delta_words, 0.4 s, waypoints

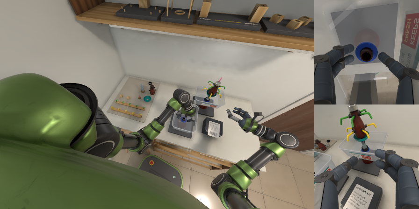R 466 564 324, -19 34 92, 98 12 16, 32, tips 0 -25 145, 12 24 147, -12 24 147. L 193 685 330, -1 100 2, 88 2 -48, 47, tips 0 32 145, 12 -32 147, -12 -32 147. Base. Camera 800, 0 83 55, 100 0 0

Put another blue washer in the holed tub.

R right 0 tipaway 0 open 1t500500500i500500500m500500500 L right 1 up 18 tipaway 0 open 3t500502500i500499500m500500500 B500500500
